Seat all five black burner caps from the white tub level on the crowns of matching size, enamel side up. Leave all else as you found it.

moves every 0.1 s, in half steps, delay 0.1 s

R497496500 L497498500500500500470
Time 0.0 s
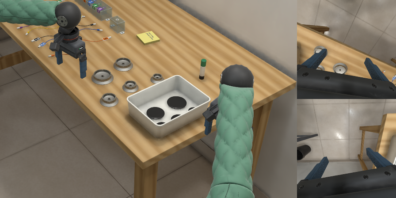C539 R564746505500600500424500564110e536712383 L441760606500600500424500564110e318720632

L508498499
L528498498500502500500
L558498494500506500500
L586496492500508500500
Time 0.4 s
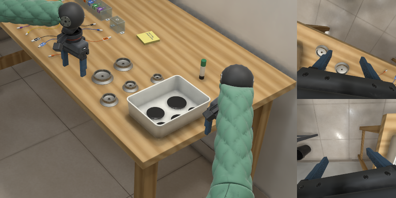C539 R564746505500600500424500565110e536712383 L445760606500600500424500565080e321720632

L603498490501508498500
R497496497 L607498492501510498500e615496480
L604498492501512498500
R496494499 L606496493501512498500
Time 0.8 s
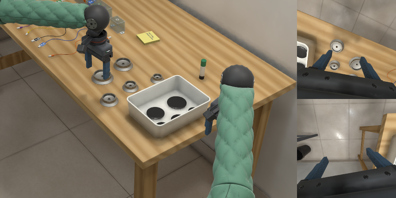C539 R564746505500600500424500564110e536712383 L467760604499600500429499570080e341719630

L609500493501514498500
L606500493500514497500e612504461
L608500490500514497500e611504456
L607500492501512498500e615504448
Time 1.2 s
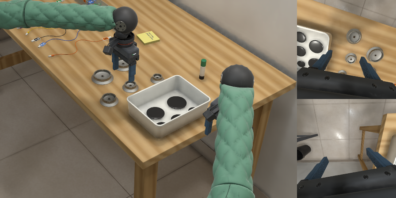C539 R564746505500600500424500565110e536712383 L490760602500600500436500577080e363719623

L606504493501512498500e615508443
L606504493501514498500e615508436
L607506492501512498500e618510427
L606508493501512498500e617512418
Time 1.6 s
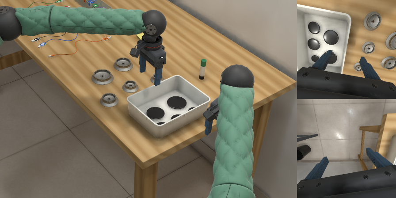C539 R564746505500600500424500565110e536711383 L513762601499600499444500583080e385718613

L596512492501510498500
L578512495503508497500
L555512497
L533510499501502498500
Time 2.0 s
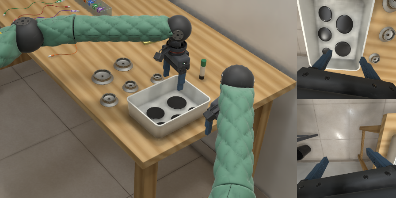C539 R564746505500600500424500565110e536711383 L533765599499600500449500586080e404719598

L516508500
L507506501
L502504501
L498502499
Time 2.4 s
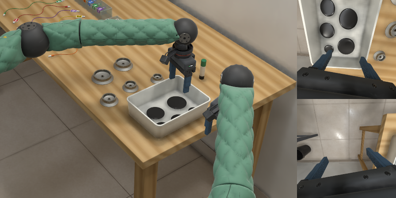C539 R564746505500600500424500565110e536711383 L537767599500600500450500586080e410721593

hold
hold
hold
L496496499500502500500
L496500499
